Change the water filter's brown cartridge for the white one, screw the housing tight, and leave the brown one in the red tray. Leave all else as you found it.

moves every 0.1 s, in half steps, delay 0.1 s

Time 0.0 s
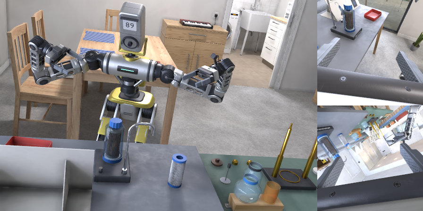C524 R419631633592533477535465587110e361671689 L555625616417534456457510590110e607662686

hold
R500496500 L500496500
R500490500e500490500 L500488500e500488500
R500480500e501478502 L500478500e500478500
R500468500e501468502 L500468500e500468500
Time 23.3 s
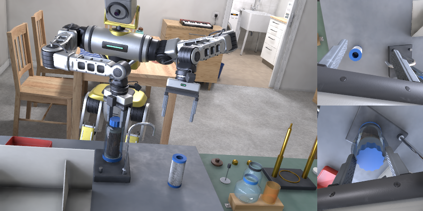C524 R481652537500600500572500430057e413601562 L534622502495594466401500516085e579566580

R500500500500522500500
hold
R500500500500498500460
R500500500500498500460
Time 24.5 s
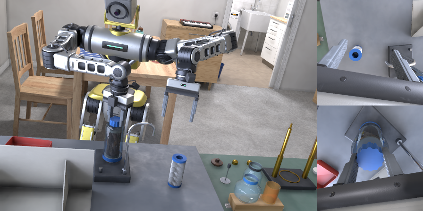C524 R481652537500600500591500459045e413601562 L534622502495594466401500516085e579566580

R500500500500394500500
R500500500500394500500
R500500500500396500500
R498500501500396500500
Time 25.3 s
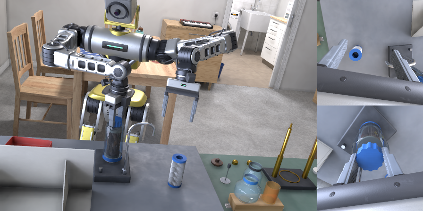C524 R481651537500600500538500592045e413598562 L534622502495594466401500516085e579566580

R498500501502394499500
R498500501502394499500
R498500501502396499500
R498500501502396499500
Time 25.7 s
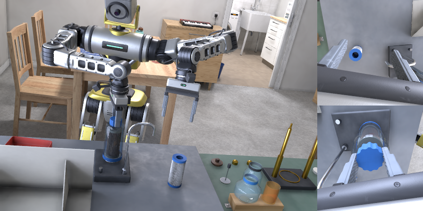C524 R481651537500600500469500595045e413597562 L534622502495594466401500516085e579566580

R498500501500394500500
R500498500500394500500
R500498500501396502500
R500496500501396502500
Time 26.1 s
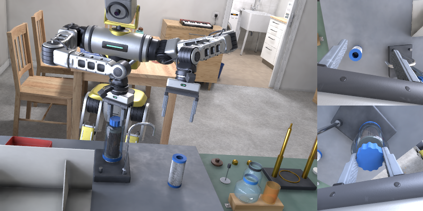C524 R481651538500600500407500536045e412597562 L534622502495594466401500516085e579566579

R500496500501394502500
R500494500500394500500
R500494500500402500500
R500494500500440500500e500502500
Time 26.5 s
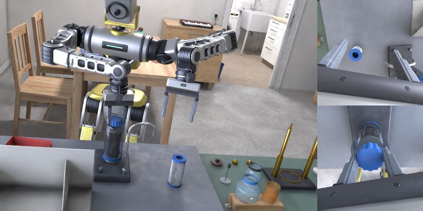C524 R481651538501600500409500458045e412596562 L534622502495594466401500516085e579566580

R500496500501480502500
hold
R500498500500500500500
R500496500
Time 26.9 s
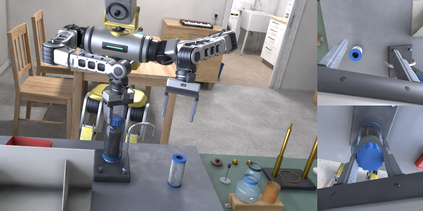C524 R481650537500600501418500443045e413597562 L534622502495594466401500516085e579566580

R500476500
R500452500
R500426500
R500406500
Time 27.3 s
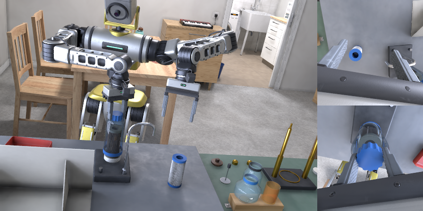C524 R481643537500600501418500443045e413594562 L534622502495594466401500516085e579566580

R501396502
R500392500
R497392499e513426514
R490400494500502500500e505420520
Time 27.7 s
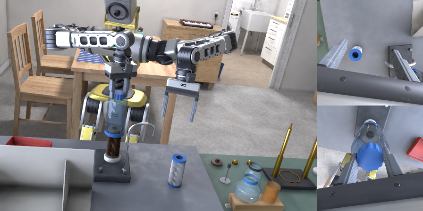C524 R481620537500600501418500443045e415582563 L534622502495594466401500516085e579566580

R465434475500512500500e486440518
R435472454500524500500
R417500440500530500500
R414516437498532501500
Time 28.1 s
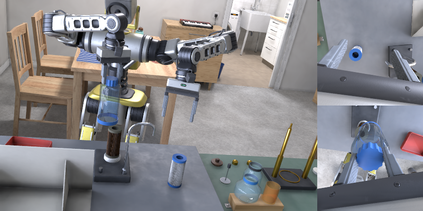C524 R471609530500600501411501454045e412570566 L534622502495594466401500516085e579566580

R415520439498532501500
R415520439500532500500
R412520438500532500500
R412520438500532500500
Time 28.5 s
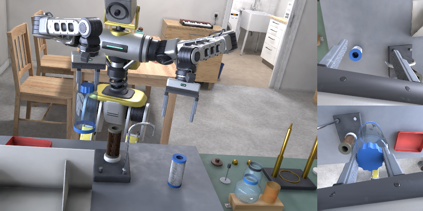C524 R452613517500600501403501477045e403573566 L534622502495594466401500516085e579566580

R415520439500532500500
R417518440498530501500
R431516449498526501500
R446512462498520501500
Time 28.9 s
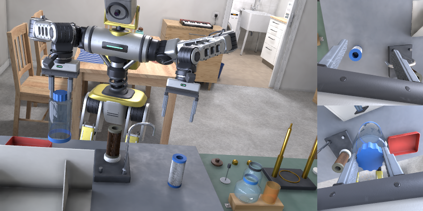C524 R433618503501600500400501500045e399577566 L534622502495594466401500516085e579566580

R472506478
R492500493501502502500
hold
R501498502
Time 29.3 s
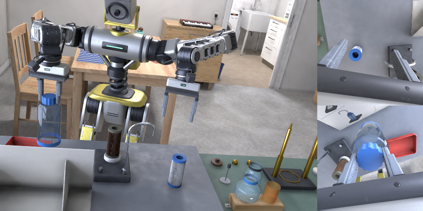C524 R428619499500600500400500507045e402578565 L534622502495594466401500516085e579566580

hold
hold
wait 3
R501498502
hold
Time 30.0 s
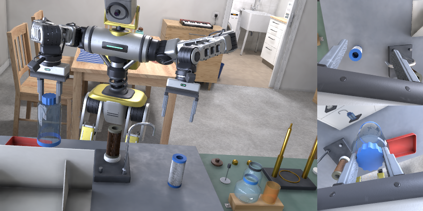C524 R428619499500600501400500507045e402578565 L534622502495594466401500516085e579566580

hold
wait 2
L503498501
L509498505500498500500
L516496506500494500500
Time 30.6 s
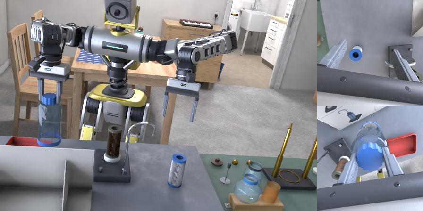C524 R428619500500600501400500506045e401578565 L535621502495594466401500515085e579566580

L523494506500492500500
L528494511499492503500e512498521
L531494514499490503500e514498524
L537494516501488502500e517502525
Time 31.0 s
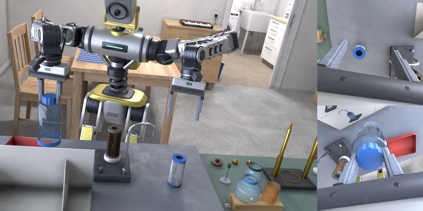C524 R428619500500600501400500506045e401578565 L540620504496594465400499510085e581566583

L540496518501486502500e519506529
L540498523500486504500e520510532
L539500525501486506500e521514534
L538502528501484506500e523520533
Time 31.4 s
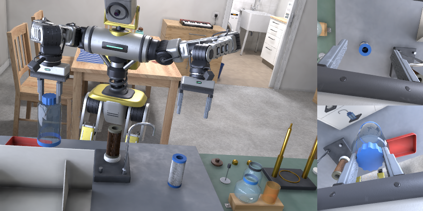C524 R428619500500600501400500507045e401578565 L549620509497594465400496499085e586568590

L535506530504484507500e523522533
L530510530504484509500e520524532
L522514532503486512500e520532532
L513518531504488513500e521542530
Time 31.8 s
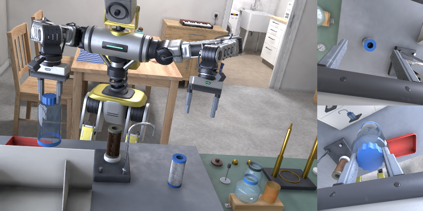C524 R428619500500600501400500507045e401578565 L556621515494594466401490487085e591573597

L504522531505490515500e518540527
L494524529505492515500e514544520
L482524527506494517500e511548514
L469524524506496517500
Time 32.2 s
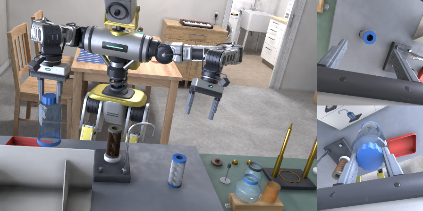C524 R428619500500600501400500506045e401578565 L556626522485594469404478480085e595583603

L457524521506500517500
L446520517506504517500e504554489
L437516517505508515500e497558479
L429512515504512513500e493550472
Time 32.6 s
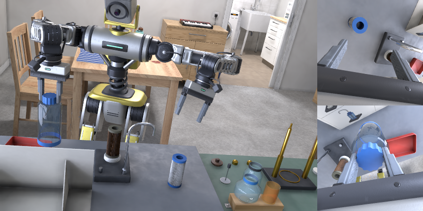C524 R428619500500600500400500506045e401578565 L545631526473592473408467479085e596594602

L423508515503514512500e488548466
L417498516503516510500e485542461
L415494517502520508500e479532452
L416490519500522504500e475524448
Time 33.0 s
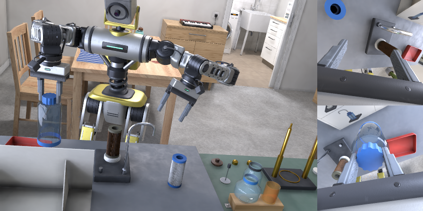C524 R428619500500600501400500507045e401578565 L530632529464591478409461487085e593605595

L417488521499522503500e472516447
L422484523497522499500e472506447
L426484525496524495500e468498444
L431482527495524494500e467492445
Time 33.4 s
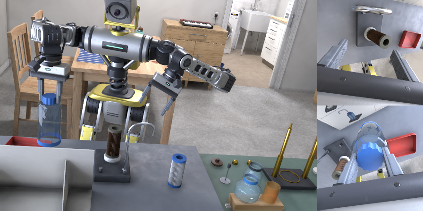C524 R428619500500600501400500506045e401578565 L510629534459590484409460505085e587608583

L437482526494522492500e466482448
L446484526492520488500e471476454
L453484527489520487500e471472459
L460486526489518487500e468468462
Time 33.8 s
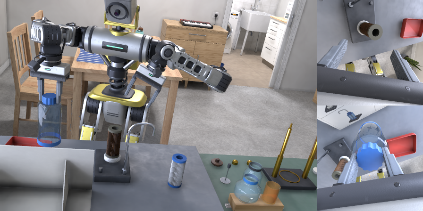C524 R428619500500600501400500506045e401578565 L497625540464592486408468523085e579605571

L468488525490516485500e469470464
L475490521490516485500e469468468
L478492519490514485500e471466472
L484492517489510486500e472464478
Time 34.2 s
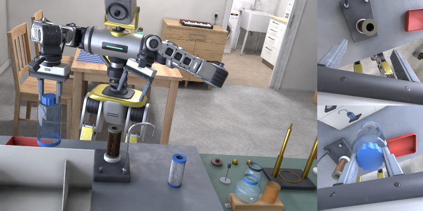C524 R428619500500600501400500507045e401578565 L490623545473595482409481536085e572598563

L487492515489508487500e479466484
R500500500 L493494512492508488500e480472487
L494496510492508488500e484470490
L495498507493506490500e485474492
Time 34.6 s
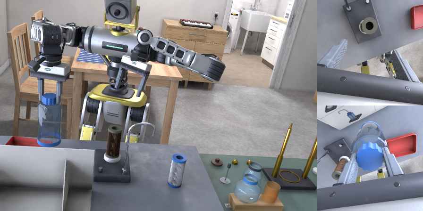C524 R428619500500600501400500507045e401578565 L487621548482595477410493543085e567591559

L496496506495504494500e491482495
L500498504496502495500
hold
L500498500499500498500
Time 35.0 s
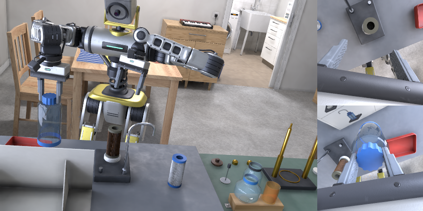C524 R428619500500600501400500507045e402578565 L487621549486595473411500546085e565586558

hold
hold
L500504500
L497520495
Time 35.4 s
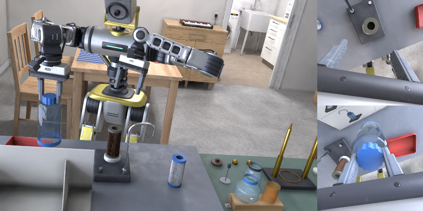C524 R428619500500600501400500506045e402578565 L487621549486595473411500546085e564586558

L493542490
L489564483
L488580479500502500500
L487586478
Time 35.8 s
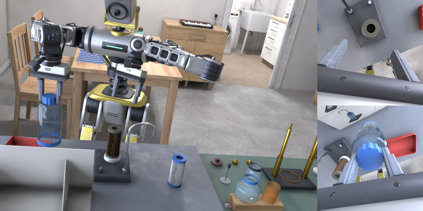C524 R428619500500600501400500506045e402578565 L485632546486595473411500546085e564591557

L489584477
L490570480e495530498
L491552487
L495526494
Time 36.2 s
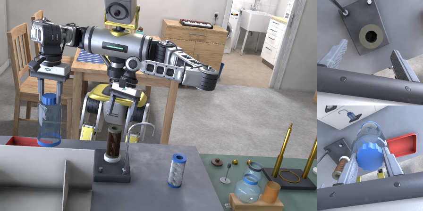C524 R428619500500600501400500507045e402578565 L483649541486595473411500546085e563600556

hold
L500500500
hold
L500504500500500500495
L497520495
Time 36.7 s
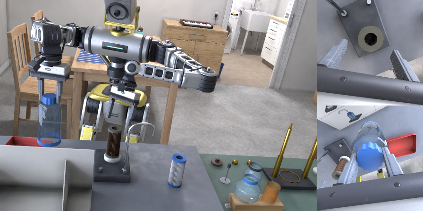C524 R428619500500600501400500507045e402578565 L482651541486595473411500546083e562601556

L494542487500500500493
L490558480
L489564478499498503495
L491562482
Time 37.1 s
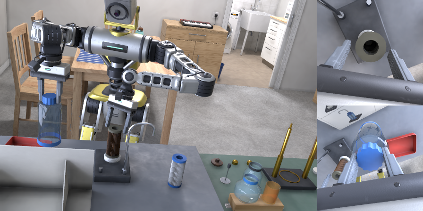C524 R428619500500600501400500506045e402578565 L481661538486595473411500546068e561605555

L493552486500500500500
L496528491
L499508498
hold
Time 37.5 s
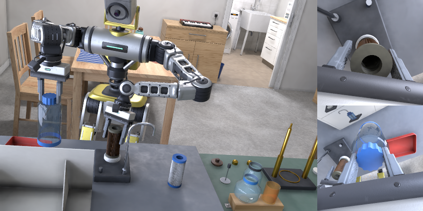C524 R428619499500600501400500506045e402578565 L479670535486595473411500546068e559611556

L500500500500500500460
L500500500500500500460
L500500500500500500460
L500500500500500500490
L500500500500500500490
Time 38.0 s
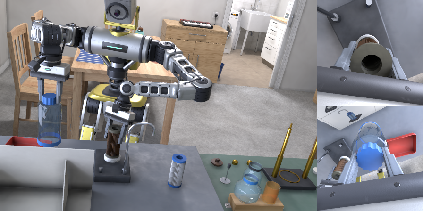C524 R428619500500600501400500506045e402578565 L479670535486595473411500546053e559611556

L500500500500500500490
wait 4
L500476500
L498452501e502470495
L489434501500502500500
L475432503500506500500
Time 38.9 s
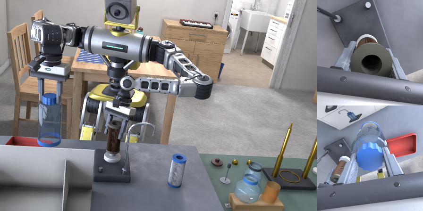C524 R428619500500600501400500506045e402578565 L479663535486595473411500546053e559608555

L443460506500514500500
L412492507502524499500
L396510511501528497500
L394514512500528500500
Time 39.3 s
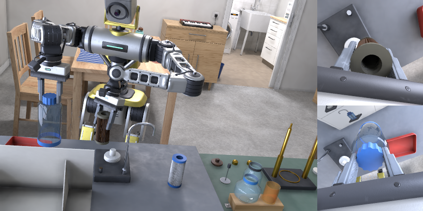C524 R428619500500600501400500506045e401578565 L465656536483596476418500557053e549605550

L396514511500526500500
L396516511500526500500
L396516511501528502500e409502496
L396514511499528503500
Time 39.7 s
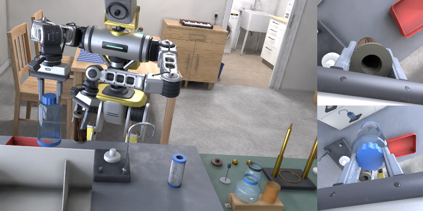C524 R428619500500600501400500506045e401578565 L441660539480596481432500573053e527607545

L396512511499526503500
L396516511499526503500
L398516510499528503500
L400514509497526504500
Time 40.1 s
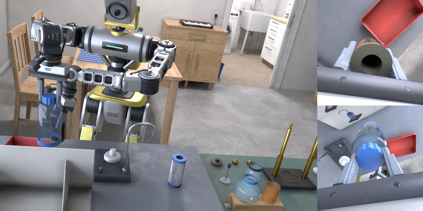C524 R428619500500600501400500507045e402578565 L418663541475596485448500585053e507608547

L413512509497522504500
L434508506499518503500
L463504502499510503500
hold
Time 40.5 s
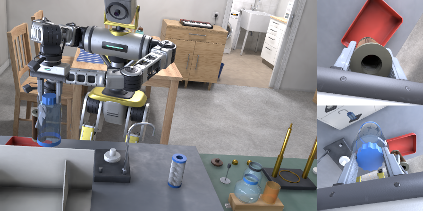C524 R428619500500600501400500507045e402578565 L401666543472595489462499592053e490609554

hold
hold
L500520500
L500542500
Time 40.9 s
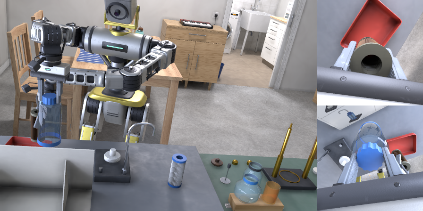C524 R428619500500600501400500506045e402578565 L401666543471595489462500593053e489610554

L500554500
L500556500
L500546500
L502530499
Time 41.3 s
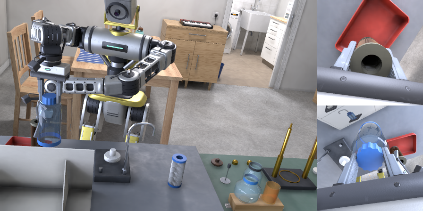C524 R428619500500600501400500506045e401578565 L401678543471595489462500593053e488615556

L500514500
hold
hold
L500502500500500500521
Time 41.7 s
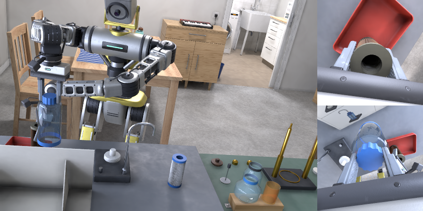C524 R428619500500600501400500506045e401578565 L401681543471595488462500593053e487617557

hold
hold
hold
L503494501
L508476503
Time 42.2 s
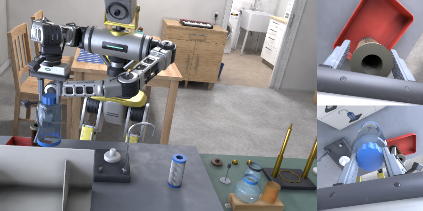C524 R428619500500600501400500506045e401578565 L401681543472595489462500593074e487617557

L516452506
L527428509
L541420511500498500500
L569442509499488498500
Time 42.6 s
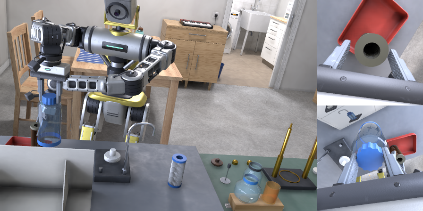C524 R428619500500600501400500506045e401578565 L405671544471595488462500593074e492612553

L595472507501478497500
L608490507502472499500
L612498505500472500500
L610502502500474500500
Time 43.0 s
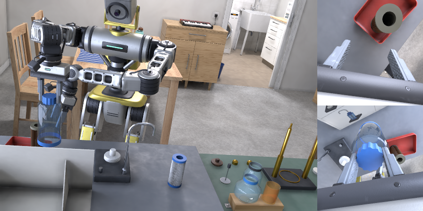C524 R428619500500600501400500506045e401578565 L423663546473595484449500586074e509608547

L610502497502474499500
L612502492501474497500
L612502488501474497503
L610502484502472499500
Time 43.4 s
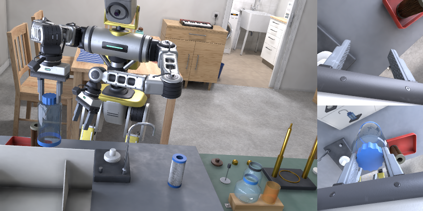C524 R428619500500600501400500506045e401578565 L444663546476595480435500576074e531608546

L610502480504470498500
L609502478503470496500
L608500476501470497500
L607500472501472497500
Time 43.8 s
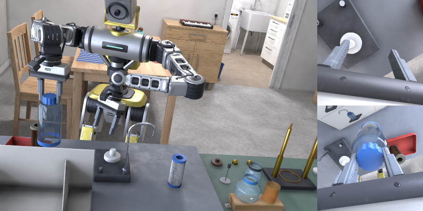C524 R428619500500600501400500506045e401578565 L471663541482595476419500558077e553607552

L606500471501472497503e585480550
L606500471500472500500
L606498471500472500500
L607500472499472498500
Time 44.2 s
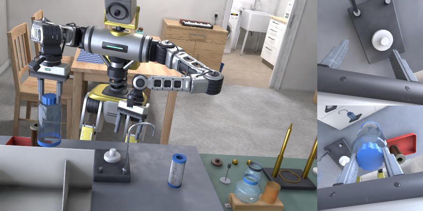C524 R428619500500600501400500507045e402578565 L495663535488596473408500540080e572604564

L606500471499472498503
L606500471499474498500
L606500471497474499500
L606500471496472502500
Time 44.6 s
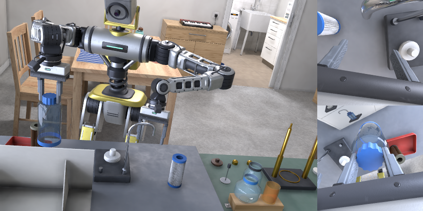C524 R428619500500600501400500507045e402578565 L518663529495595471402501520083e585602578

L602500472498472501500
L591498476497476499500
L571498481497482499503
L539500490
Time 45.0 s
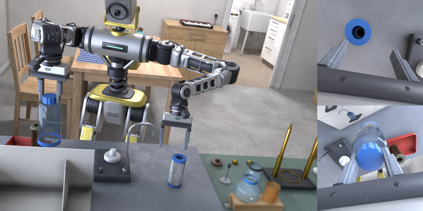C524 R428619500500600501400500506045e402578565 L540663523500595468400500500083e591600590

L513500496
L502500499500498500500
L498500501
L498500501
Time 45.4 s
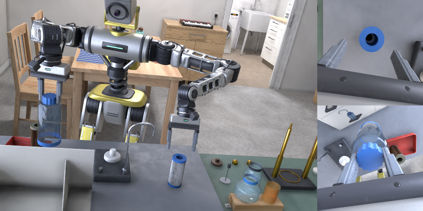C524 R428619500500600501400500507045e402578565 L546662521502595468400500495086e592599592

hold
hold
L498522492500502500494
L499546485500502500487
L500562478e487512473
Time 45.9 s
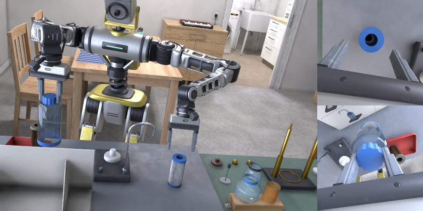C524 R428619500500600501400500506045e402578565 L546664521501595468400500495080e592600591

L500566478498500501495e487510473
L500560478
L500550482
L500530491
